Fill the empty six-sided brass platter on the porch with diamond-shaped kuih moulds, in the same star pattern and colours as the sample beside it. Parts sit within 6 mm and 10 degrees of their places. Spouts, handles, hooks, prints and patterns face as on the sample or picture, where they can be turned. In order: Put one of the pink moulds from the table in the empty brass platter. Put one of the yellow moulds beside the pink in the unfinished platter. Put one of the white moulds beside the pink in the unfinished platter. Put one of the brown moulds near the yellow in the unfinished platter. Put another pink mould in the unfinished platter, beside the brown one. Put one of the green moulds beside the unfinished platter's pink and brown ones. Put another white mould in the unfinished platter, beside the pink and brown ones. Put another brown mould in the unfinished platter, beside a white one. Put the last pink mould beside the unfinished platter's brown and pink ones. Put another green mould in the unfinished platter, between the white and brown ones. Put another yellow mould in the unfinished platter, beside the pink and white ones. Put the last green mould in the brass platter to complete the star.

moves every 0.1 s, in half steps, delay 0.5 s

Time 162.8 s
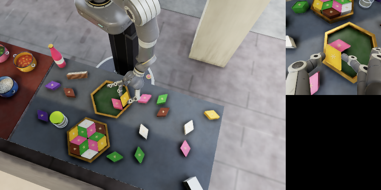C567 R476787370459580456427501568045t500464676i530615665m500533678r470615665e498634387

R501514498
hold
hold
hold
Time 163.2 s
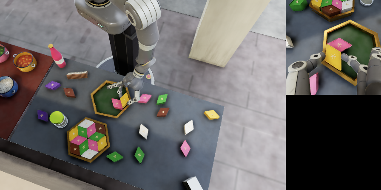C567 R475791370459580456427501568045t500464676i530615665m500533678r470615665e499638386

hold
Rt500501500i500504497r500504497
Ri500501499m500499500r500501499
Rt500499500i500501500m500501500r500501500
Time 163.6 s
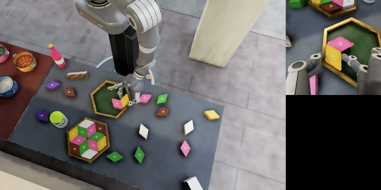C567 R475794369459580456427501568045t500464676i530615665m500533678r470615665e499641386

Rt500498500i500499501m500502500r500499501
Rt500496500i500499501m500504500r500499501
Ri500499500r500499500
Ri500504497m500503500r500504497
Ri500507495r500507495
